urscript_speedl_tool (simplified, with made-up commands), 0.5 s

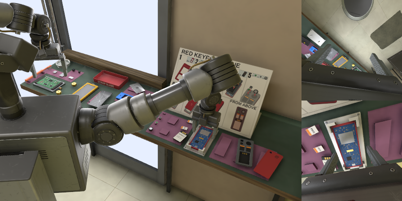R 223 894 918, 0 100 0, 87 0 -49, 80. L -410 611 970, 0 100 0, -100 0 -6, 110. Base. Camera 941, -1 61 79, 100 1 0

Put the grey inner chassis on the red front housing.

right: speedl(in_tool([0.005, 0.203, -0.006, 0.00, 0.00, -0.22]), a=5)
right: rq_move(69)
left: speedl(in_tool([0.000, 0.000, 0.000, 0.00, 0.00, 0.00]), a=5)
left: rq_move(0)
set_base([0.000, 0.000, 0.000])
